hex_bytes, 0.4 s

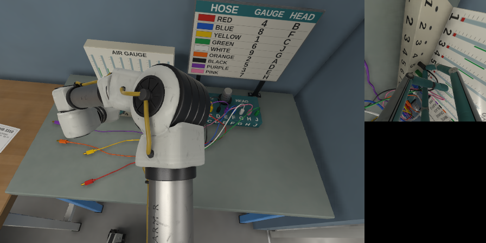R -170 616 487, 33 58 75, 23 -82 53, 34, tips 0 53 154, 8 4 199, -7 4 199. Base. Camera 692, 5 84 54, 100 -6 0

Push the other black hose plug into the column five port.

7FE8007FB800800800B558008008008A482F81675882A818800800800
